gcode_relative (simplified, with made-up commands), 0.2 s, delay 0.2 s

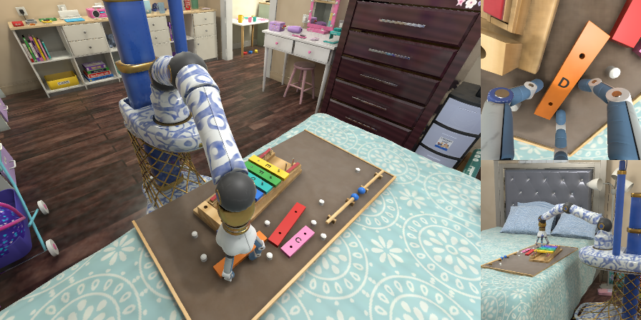R 656 -180 28, 0 1 -100, 100 -4 0, 63, tips 0 -40 146, 34 20 146, -34 20 146. Base. Camera 872 -377 597, -56 53 -64, 68 73 1

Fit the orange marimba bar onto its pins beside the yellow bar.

G91 G1 X0.0 Y0.0 Z0.0 A0.0 B0.0 C0.0 S48.4
M100 (thumb) 0.0 5.5 0.0
M100 (index) -2.5 -1.5 0.0
M100 (middle) 2.6 -1.5 0.0
